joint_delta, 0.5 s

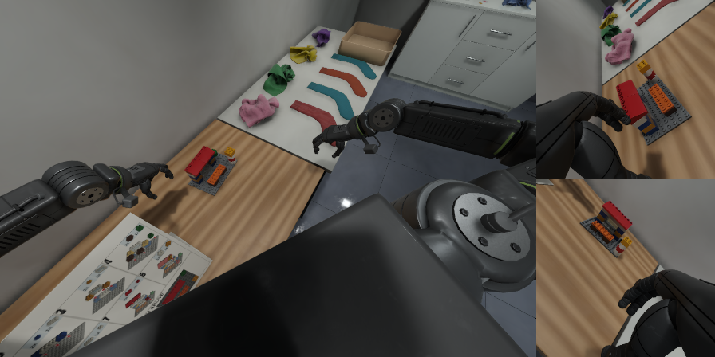R joints 94 104 -112 124 96 -40 -29, 361 -368 192, 0 0 -100, 76 65 0, 44, tips 12 11 104, 20 67 105, 6 68 105, -8 34 55, -18 32 50. L joints 76 58 -92 118 62 -45 23, 479 143 187, 1 0 -100, -72 70 -1, 60, tips 13 -3 104, 20 -76 106, 6 -76 105, -8 -34 56, -18 -33 50. Torso joints 765. Base. Camera 112 -30 659, 45 -23 -86, -45 -90 0

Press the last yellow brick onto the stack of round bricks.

R500499500500499500501500t500500500i500501500m500500500r500500500l500500499 L505538501520525500475499t500500500i500500499m500500500l500500500 B500500500
